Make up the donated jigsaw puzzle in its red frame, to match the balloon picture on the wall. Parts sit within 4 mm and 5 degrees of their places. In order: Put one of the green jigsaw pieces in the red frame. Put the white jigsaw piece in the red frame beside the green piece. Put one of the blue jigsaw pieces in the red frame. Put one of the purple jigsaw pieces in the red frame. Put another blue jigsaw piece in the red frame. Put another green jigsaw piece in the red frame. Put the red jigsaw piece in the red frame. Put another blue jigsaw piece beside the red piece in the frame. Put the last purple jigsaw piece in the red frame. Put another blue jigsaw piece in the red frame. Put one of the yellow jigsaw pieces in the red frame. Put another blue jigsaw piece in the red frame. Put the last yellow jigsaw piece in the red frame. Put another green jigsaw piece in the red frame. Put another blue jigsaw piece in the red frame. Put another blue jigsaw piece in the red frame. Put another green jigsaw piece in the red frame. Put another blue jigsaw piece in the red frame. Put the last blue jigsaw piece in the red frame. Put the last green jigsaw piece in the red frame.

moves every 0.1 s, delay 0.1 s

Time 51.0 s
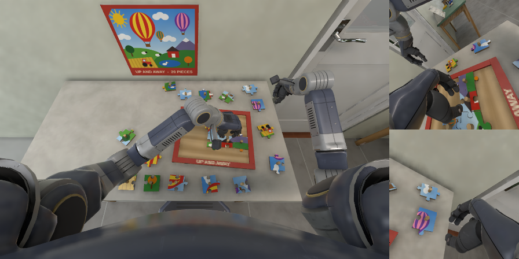C563 R592638362500600499525501597021t515530623i523565624m506566624r490540565l479539559e597612264 L530641317506600504404507474026t515474624i524432625m506433625r490459566l478460559e439623276 E500562

R487509522501506500500t499492502i501504501m500503502r500500501l500500501 L439496507500483502500
R487507522501506499500 L438493507499483502500
R486503522501506499500i500504501e496490523 L438492507499484502500
R486500522500506500500r500500501l501500501 L438492507499484502500
R486499522500506500500 L438491507499483501500
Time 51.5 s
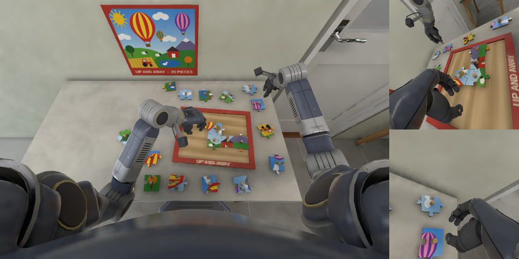C562 R584642375500600500536500593025t515527624i524567625m506567625r490540566l478539559e593609276 L496638321504600504417505445026t515474624i524432625m506433625r490460566l479460559e437630252 E500562

R486499522501505500500 L438491508499483501500
R486499522501505500500 L438491507499484501500
R487499521500506500500 L438491507499484501500
R488499519500506500500 L438492507499483501500e489499507
R490506516501504499500 L438491508499483501500e484498510
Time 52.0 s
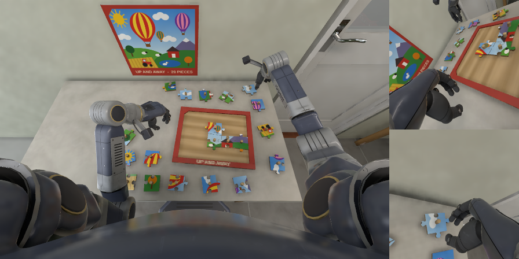C562 R577642388500600499546501589026t515526624i523567625m506567625r490540566l479539560e588603290 L462633326502600503438504421026t515474624i524432625m506433625r490460566l479460559e440631246 E500562

R493517511501503499500 L438491507499484501500
R496518506 L439491507499484501500
R498510501 L439491507499483501500
L440490507499483501500
L440490507499484500500
